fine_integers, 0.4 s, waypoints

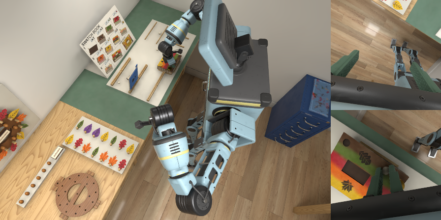R 296 -365 864, -30 -17 -94, -50 86 0, 15. L 283 319 1229, 0 0 -100, 0 -100 0, 110. Base. Camera 260 647 2120, 2 -46 -89, -98 -16 6
29560,-36518,86356,7293,-27029,1308,1472,28284,31934,122861,31393,-4,-76,11000,0,0,0

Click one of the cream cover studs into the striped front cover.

29565,-36518,86358,7293,-27030,1320,2472,28239,31963,122850,31391,-1,-70,11000,-7,-1,3
